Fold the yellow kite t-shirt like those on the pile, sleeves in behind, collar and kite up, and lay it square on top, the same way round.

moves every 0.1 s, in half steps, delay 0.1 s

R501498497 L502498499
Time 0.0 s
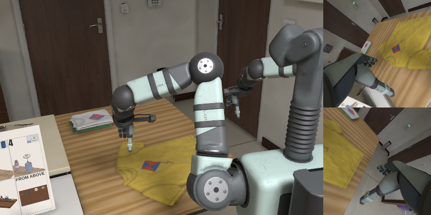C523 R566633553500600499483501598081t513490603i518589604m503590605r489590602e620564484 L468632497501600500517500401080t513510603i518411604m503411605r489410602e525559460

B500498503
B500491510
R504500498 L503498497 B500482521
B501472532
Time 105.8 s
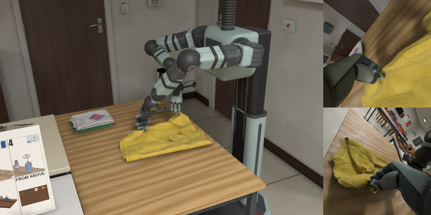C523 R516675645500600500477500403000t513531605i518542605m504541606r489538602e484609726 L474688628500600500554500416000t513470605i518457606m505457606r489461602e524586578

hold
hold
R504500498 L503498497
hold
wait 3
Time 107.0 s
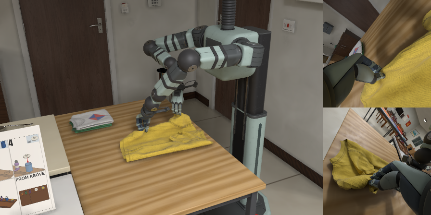C523 R517674642500600500477500403000t513531605i518542605m504541606r489538602e483608720 L475688627500600500554500416000t513470605i518457606m505457606r489461602e525586577

R520496461 L511500484
R521500463 L511502484
R519504463e502514449 L510502487499500503500
R517510464e503518457 L508502488
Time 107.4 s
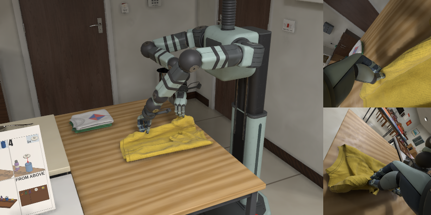C523 R521673634500600501476501403000t513531605i518542605m504541606r489538602e480606705 L477688624500600500554500416000t513470605i518457606m505457606r489461602e526586575

R516514467 L508504488
R516516467 L508504488
R516518467 L510506487
R514520468 L509506485
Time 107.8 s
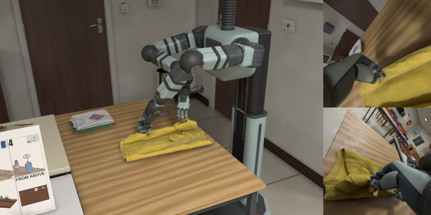C523 R524676627500600501476501403000t513531605i518542605m504541606r489538602e481609695 L478689621499600500554500416000t513470605i518457606m505457606r489461602e527586573

R512522468 L509506485e505512487
R511524471 L510508487
R512528473498500501500e513530490 L510508487
R510526478e511528495 L506508489
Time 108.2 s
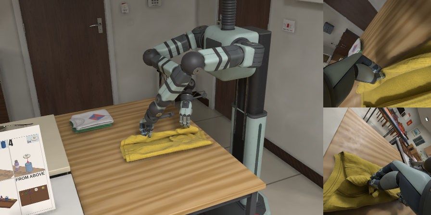C523 R526680621500600501476501403000t513531605i518542605m504541606r489538602e484613689 L479690618499600500554500416000t513470605i518457606m505457606r489461602e528587571

R507522486 L505506491
R505516491 L505506496
R504512494 L505504496
hold
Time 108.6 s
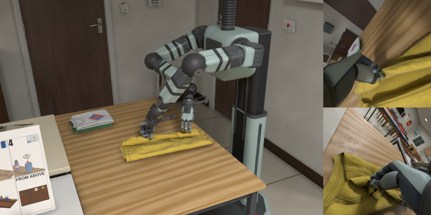C523 R527686617500600500476500403000t513531605i518542605m504541606r489538602e486618688 L480692616499600500554500416000t513470605i518457606m505457606r489461602e528588570

hold
hold
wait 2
L502498504
R501498502
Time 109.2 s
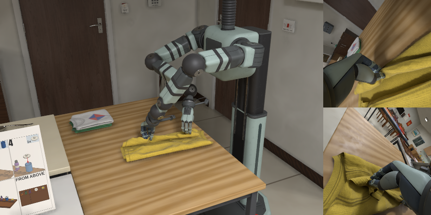C523 R527687616500600500476500403000t513531605i518542605m504541606r489538602e486618688 L480693615499600500554500416000t513470605i518457606m505457606r489461602e528588569

hold
L501498502
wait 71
R504502500500498500500t504534481i497480489m500491494r500501500 L502498495499500498500t504465481i498521489m500510494r500500501
R507504497t502519491i499493496m499501497r499507501 L502498490t502480491i500506497m499501497r500492501
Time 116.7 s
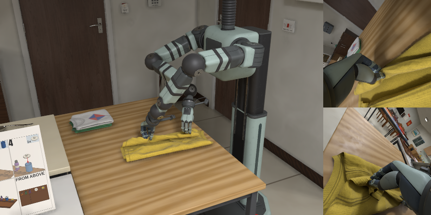C523 R527687616500600500476500403000t513531605i518542605m504541606r489538602e486618688 L480693616499600500554500416000t513470605i518457606m505457606r489461602e528588570

Rt500497498i500511500m499511500r499515501 Lt500502499i500491500m499489500r499486501
Rt499488500i499516501m499514500r500517500 L503498497502502499500t499512500i500485500m497484500r500482500
R505500496t499485500i499518499m500515500 L504498494t499515500i499484499m498486499r500486500
R506500489i500511499m500512500r501508499 L505498487500500500500m499491499r501491499
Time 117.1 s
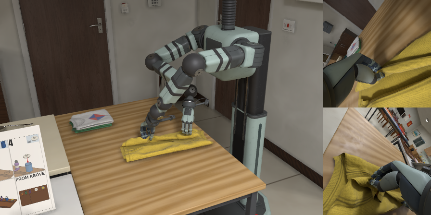C523 R528687615500600500477500403007t513530603i518550606m503549605r489551603e486618687 L480693614500600500554500416008t513470604i518450606m504448606r488449603e529588569

R508500483t500495500i500504499m500506500r500505500 L505498482t500505500i500496500m499497500
R508498483r500504500 L505498482
R508498483 L508498483t500499500i500501500
R506498484 L508498483
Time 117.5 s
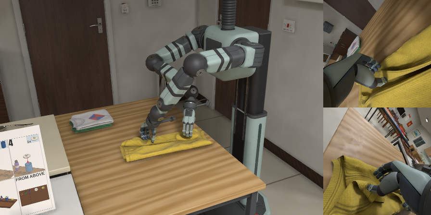C523 R529688613500600500477500403029t513518604i518560605m503560605r489559602e487619684 L481693611500600500554500416030t513482604i518440606m503440605r489440602e530588567

R506498484 L507496482
R507496482e507506486 L505496482
R508496479 L505496482
R509498481 L507496482
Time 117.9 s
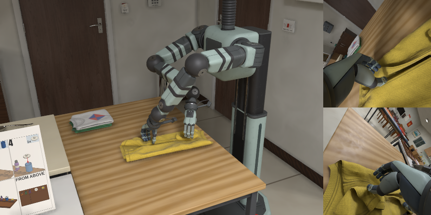C523 R530687609500600500477500403029t513519604i518560605m503560605r489560602e489619681 L482692607500600500554500416028t513481604i517440605m503440605r489440602e531587565

R508498479 L506494480
R507496482 L505496482
R504496489 L504498489
hold
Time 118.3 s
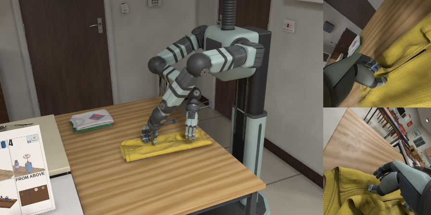C523 R532687604500600500477500403029t513519604i518560605m503560605r489560602e490620676 L483691603500600500554500416028t513481604i517440605m503440605r489440602e532586563

hold
hold
hold
R502488506500498500500t500502500m500499500r500498500 L499488503
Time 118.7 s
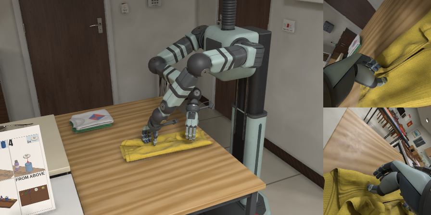C523 R532687604500600500477500403029t513519604i518560605m503560605r489560602e491620676 L483692602500600500554500416028t513481604i517440605m503440605r489440602e533586563

R501478513500496500500t500505500i500496500m500496500r500494500 L493476503
R499468522497492499500 L482464504
R494464535499490498500t500504500m500496500r500494500e478480534 L475460507
R489470544500488500500t500504500i500496500m500496500r500494500e476482545 L464466513
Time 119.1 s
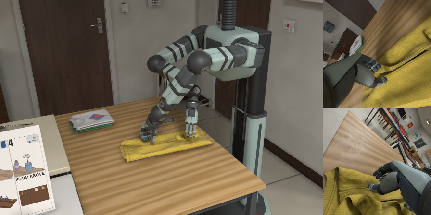C523 R532683606500600500480500402023t513522604i518558605m503557605r489556602e489617678 L481688602500600500554500416028t513481604i517440605m503440605r489440602e533583563

R485480550500488500500i500496500m500496500r500494500e476484556 L458474518
R484488553500490500500t500503500m500496500r500495500e477486562 L455482522500502500500
R482492554500492500500t500504500i500496500m500496500e483490566 L454488524500504500500
R482496554500490500500i500496500m500496500 L453492527500504500500
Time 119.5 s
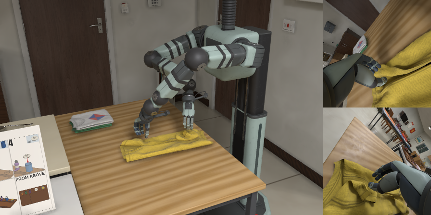C523 R528679615500600500488500401015t513526604i518553605m504553605r489549602e484614688 L473682605500600500553500415028t513481604i517440605m503440605r489440602e530582567

R480498550500488500500t500504500i500496500m500496500 L454494529500504500500
R477504547500486500500t500501500i500501500m499500500 L456496528500506500500
R474514542500484500500t500509497i500496498m500498499 L456498530501508502500
R475528533500484500500t499500500i500499500m500499500 L458502529501506502500
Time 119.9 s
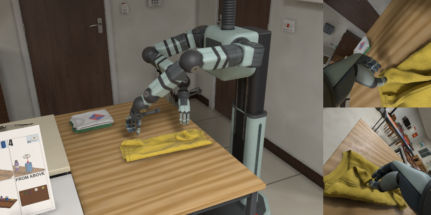C523 R524678626500600500496500400007t513530604i518550605m503549605r489548602e482612703 L463681611501600500550500413028t513481604i517440605m503440605r489440602e526587575

R477536523500488500500t500503499i500499500m500499500e511520550 L463502529500506500500
R487540510t501509497i500495499m500497499 L475504522
R494538502t503520491i499489495m500494497 L486504513
R499530498 L495504504
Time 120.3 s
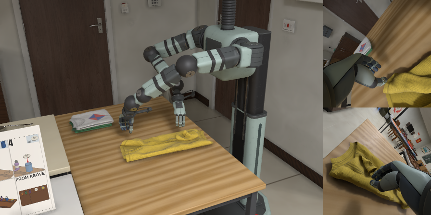C523 R519685631501600500505500400001t513534603i518548605m503548605r489548602e484615713 L455682617501600500546500411028t513481604i517440605m503440605r489440602e523594583

R502520499t499492503i500503501m500502501 L501502502
Rt500492503 L503500501
R503502501t500494502m500502502
Rt500495501i501500501m500501501
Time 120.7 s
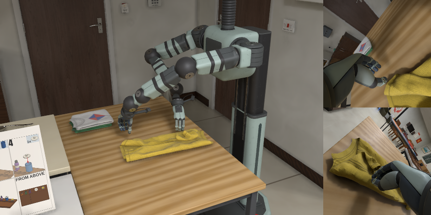C523 R519690631500600500505500400000t512536603i517548604m503546604r489548602e485618714 L454683618501600500546500411028t513481604i517440605m503440605r489440602e522596584

R502500499t500497501
Ri500499500
hold
L504498498
R503500497 L506498498
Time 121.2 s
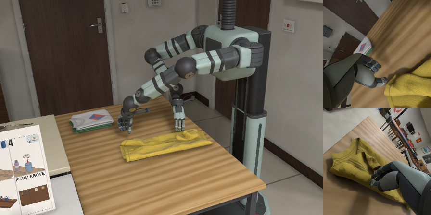C523 R519690631500600500504500400004t512531604i518548605m503547605r489548602e485618714 L454683618501600500546500411028t513481604i517440605m503440605r489440602e522596584

hold
hold
R503498501
hold
R503498497
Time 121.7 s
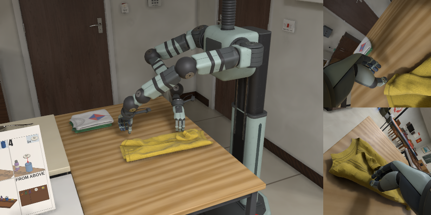C523 R519690630501600500504500400004t512531604i518548605m503547605r489548602e485618713 L454683617501600500546500411028t513481604i517440605m503440605r489440602e522595584

R505500491
R508500483
R512502477
R515500474
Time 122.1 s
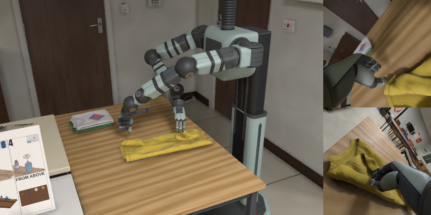C523 R520690628501600500504500400004t512531604i518548605m503547605r489548602e484618711 L454683617501600500546500411028t513481604i517440605m503440605r489440602e522595584

R514500472501498502500
R514500472e504510468
R514500472
R514500472
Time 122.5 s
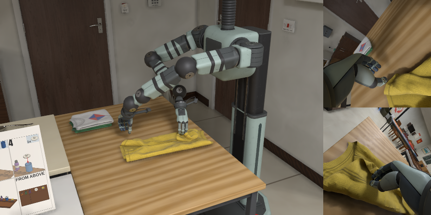C523 R522691623500600500505500400004t512531604i518548605m503547605r489548602e485620704 L454683617501600500546500411028t513481604i517440605m503440605r489440602e522595584

R512498473
R512498473
R514498472
R514498472
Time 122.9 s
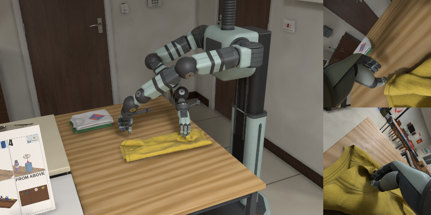C523 R525691617500600500505500400004t512531604i518548605m503547605r489548602e485621698 L454683617501600500546500411028t513481604i517440605m503440605r489440602e522595584

R514496472
R513496475
R513496475e509508474
R515496474
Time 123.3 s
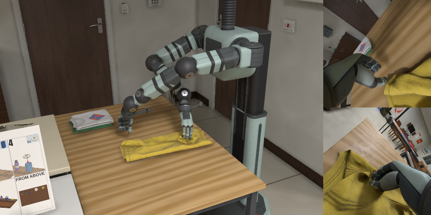C523 R527690611500600500505500400004t512531604i518548605m503547605r489548602e487621691 L454683617501600500546500411028t513481604i517440605m503440605r489440602e522595584

R515496474
R515496474
R515494474
R513492475
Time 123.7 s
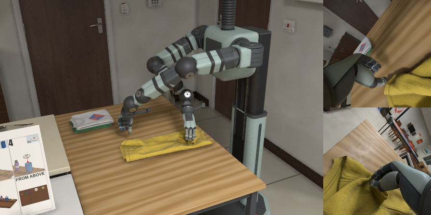C523 R530690605500600500505500400004t512531604i518548605m503547605r489548602e488622685 L454683617501600500546500411028t513481604i517440605m503440605r489440602e522595584

R513492479
R511496484
R509496490
R504496494
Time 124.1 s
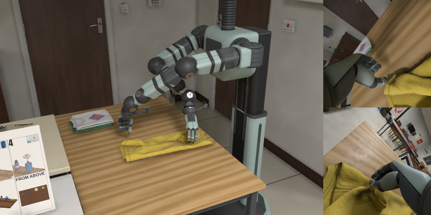C523 R532689601500600500505500400004t512531604i518548605m503547605r489548602e490622680 L454683617501600500546500411028t513481604i517440605m503440605r489440602e522595584

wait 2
R503500501
hold
R503498501 L504498500498500501500t500504500i500496500m500497500r500496500
R502492504 L508498499496500500500t500507500i500493500m500493500r500493500
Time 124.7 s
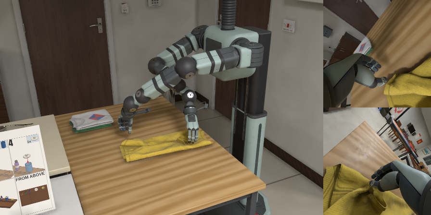C523 R532688600500600500505500400004t512531604i518548605m503547605r489548602e490622679 L454683617501600500546500411028t513481604i517440605m503440605r489440602e522595584

R498486505 L513498499492500497500t500510500i500490500m500490500r500490500
R496480506e495496509 L517498499489500496500t500512500i500489500m500489500r500489500
R495478509500502500500e494496511 L520498500489502494500t500512500i500488500m500489500r500488500
R494480511e492494512 L520498500489502494500t500512500i500488500m500488500r500488500
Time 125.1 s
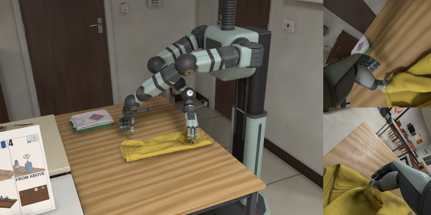C523 R531685601500600500505500400004t512531604i518548605m503547605r489548602e490621680 L456683616503600494546494412050t512492604i518429605m503429606r489429602e522592584

R490482513e489488514 L513498501487502495500t500512500i500489500m501488500r500489500
R487486516 L507500501487502495500t500512499i500492500m501488500r500491500
R484490518 L502502504489504494500t500509498i500493499m500491499r500491500
R483492521 L500506504491504495500t500506499i500495499
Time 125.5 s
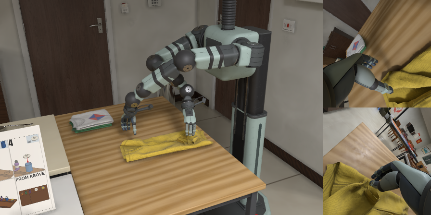C523 R529683603500600500504500400004t512531604i518548605m503547605r489548602e488619682 L459683616506599486544485412076t512505604i518416605m503416606r489416602e521589587

R481492521 L500506504492504497500i500496499
R483494521 L500506504492502497500m500499500
R483496521 L500506504492502497500
R481496521 L500508504494504496500
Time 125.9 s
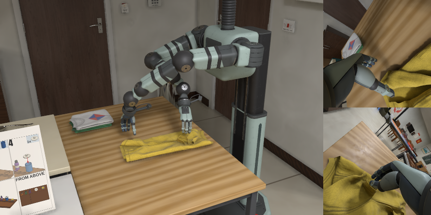C523 R525681608500600500504500400004t512531604i518548605m503547605r489548602e485617687 L458685616509597479541478412080t512511603i518411604m503411605r489410602e520591592

R481496521 L502510504494504496500
R481498521 L502510504493502499500
R481500521 L503510501493502499500
R483504521e497506534 L504512500495502498500
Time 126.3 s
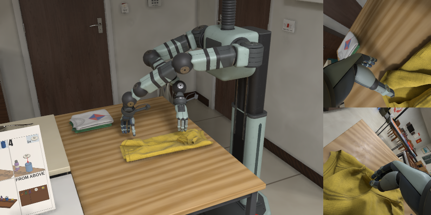C523 R520681613500600500504500400004t512531604i518548605m503547605r489548602e484615693 L457687617510596475539473412080t512511603i518411604m503411605r489410602e520594596

R483508521 L506512498494502496500
R483512521 L507514495492502497500
R484514518 L506514493
R487518515 L509514490496500500500
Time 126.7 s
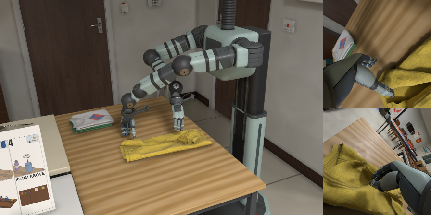C523 R516683617500600500504500400004t512531604i518548605m503547605r489548602e483616700 L458690616512595470537468413080t512511603i518411604m503411605r489410602e520598599

R491520510 L511510484497500499500
R495522504 L513506479
R500520500 L515504474
R502518499 L516502471
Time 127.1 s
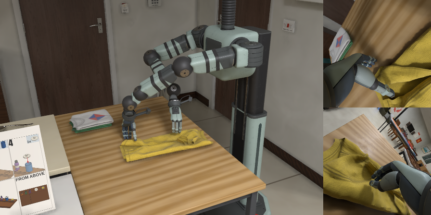C523 R514687619500600500504500400004t512531604i518548605m503547605r489548602e484617703 L459693613513594469537466413080t512511603i518411604m503411605r489410602e520599598

R502514499 L515500474
R502510499 L514498477
R503508501 L510498483
R503506501 L508498488
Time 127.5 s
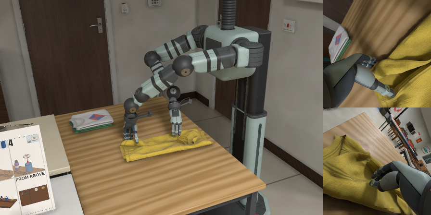C523 R514690619500600500504500400004t512531604i518548605m503547605r489548602e484619703 L462693608513594469537466413080t512511603i518411604m503411605r489410602e520597594

L506498493
L506498498
hold
hold
hold
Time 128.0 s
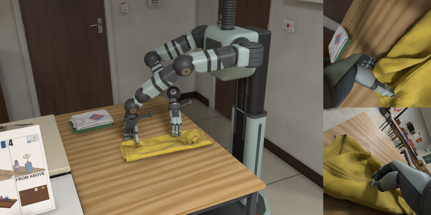C523 R514691619500600500504500400004t512531604i518548605m503547605r489548602e485619703 L462693606513594469537466413080t512511603i518411604m503411605r489410602e520596593

R505500496 L505498496
R507500491 L507496491499500498500
R509500485 L508494488
R509498481 L508490488
R510498478498500501500e505510482 L508484488
